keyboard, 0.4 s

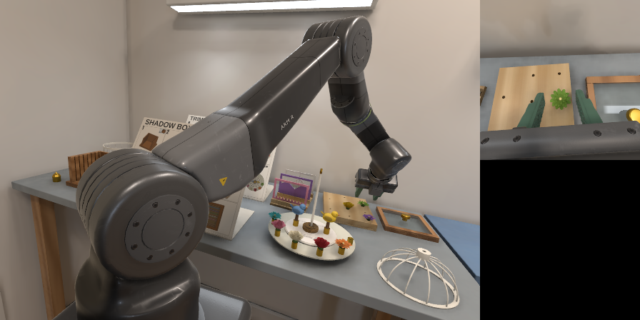R 472 291 787, 19 76 63, 96 0 -29, 47. Base. Camera 1162, 2 25 97, 100 -9 0

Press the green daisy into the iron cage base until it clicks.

> d2 f27 w9
